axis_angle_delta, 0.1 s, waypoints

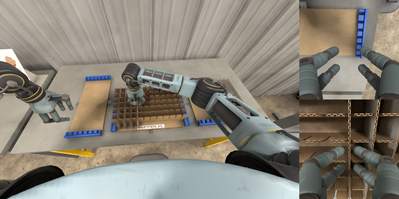R 450 49 68, -1 -1 -100, -1 100 -1, 15, tips 19 -15 131, 19 16 131, -19 16 131, -19 -15 131. L 340 356 181, 0 0 -100, -100 -2 0, 34, tips 19 25 131, 19 -25 131, -19 -25 131, -19 25 131. Base. Head -4 57. Camera 123 -3 593, 54 -4 -84, -7 -100 0

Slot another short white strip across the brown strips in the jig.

right position: 0.0 -0.2 1.7; rotation: 0.64 -0.73 -0.25 0.7; gripper: 1.5; thumb: 0.0 0.0 0.0; index: 0.0 0.0 0.0; middle: 0.0 0.0 0.0; ring: 0.0 0.0 0.0
left position: 0.0 0.0 0.0; rotation: -0.05 -0.25 -0.97 0.4; thumb: 0.0 0.0 0.0; index: 0.0 0.0 0.0; middle: 0.0 0.0 0.0; ring: 0.0 0.0 0.0
base: 0.0 0.0 0.0
head: -0.9 0.0
